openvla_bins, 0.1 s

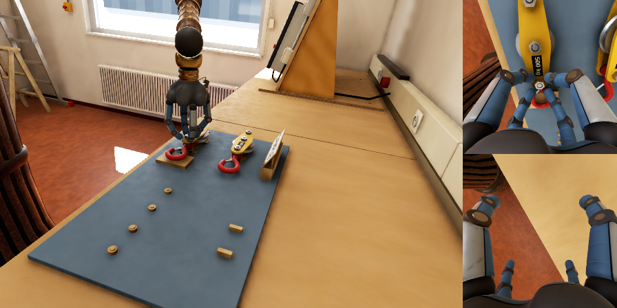R -435 115 57, -7 88 46, 2 46 -89, 195, tips 0 -110 179, 109 0 179, 0 109 179, -109 0 179. L -142 -67 923, -8 88 46, 93 -10 35, 33, tips 0 26 179, 27 0 179, 0 -27 179, -27 0 179. Base. Camera 1416, 8 -88 -47

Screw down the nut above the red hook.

128 128 128 128 128 128 255 128 128 128 128 128 128 128 128 128 128 128 128 128 128 128 128 128 128 43 128 128 128 128 128 128 128 128 128 128 128 128 128 128 128
